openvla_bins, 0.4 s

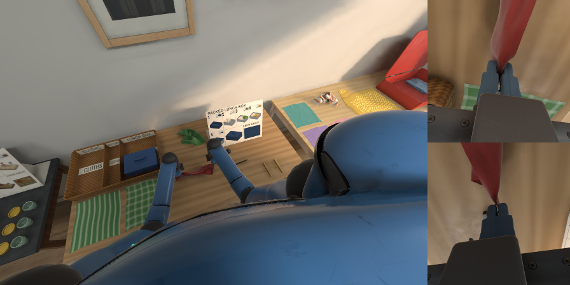R 0 131 938, 0 52 85, -34 -80 49, 2. L -218 201 897, 0 52 85, 34 80 -49, 8. Base. Camera 1726, 0 -52 -85

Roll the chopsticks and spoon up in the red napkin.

124 125 128 128 127 127 3 132 152 146 128 128 128 21 128 128 128
